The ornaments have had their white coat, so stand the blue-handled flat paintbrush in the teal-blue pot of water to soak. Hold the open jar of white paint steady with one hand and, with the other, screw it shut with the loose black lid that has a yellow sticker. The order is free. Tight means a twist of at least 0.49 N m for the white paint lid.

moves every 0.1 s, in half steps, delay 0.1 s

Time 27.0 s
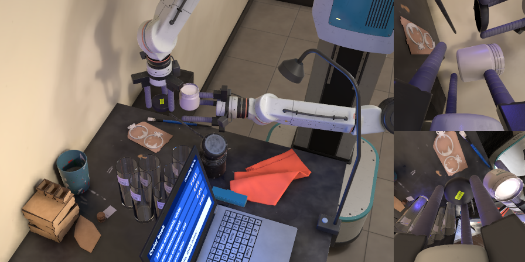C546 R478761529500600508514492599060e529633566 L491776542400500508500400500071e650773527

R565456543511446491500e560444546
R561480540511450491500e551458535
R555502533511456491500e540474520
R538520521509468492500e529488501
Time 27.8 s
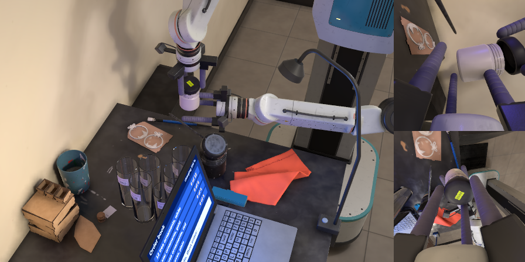C546 R497757541502598521462482591060e538623575 L491776542400500508500400500071e649773527

hold
R498504497
hold
hold
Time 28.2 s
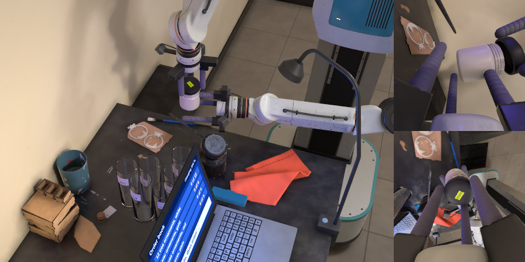C546 R497758541502598520462482591060e537624575 L491776542400500508500400500071e649773527

hold
hold
hold
hold
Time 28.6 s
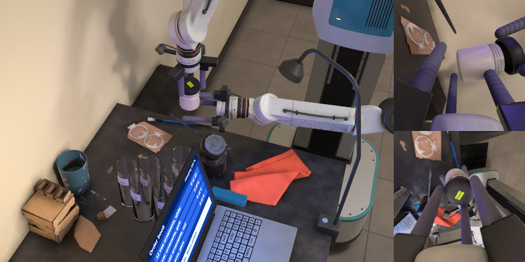C546 R497758541502598520462482591060e537624575 L491776542400500508500400500071e650773527

hold
hold
hold
hold
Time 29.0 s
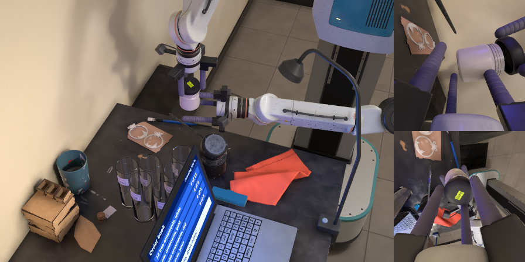C546 R497758541502598520462482591060e537624575 L491776542400500508500400500071e650773527

hold
hold
hold
hold
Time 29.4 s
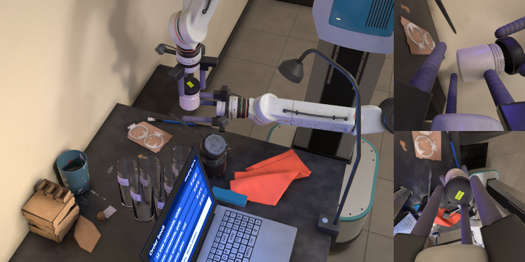C546 R497758541502598520462482591060e537624575 L491776542400500508500400500071e650773527

hold
hold
hold
hold
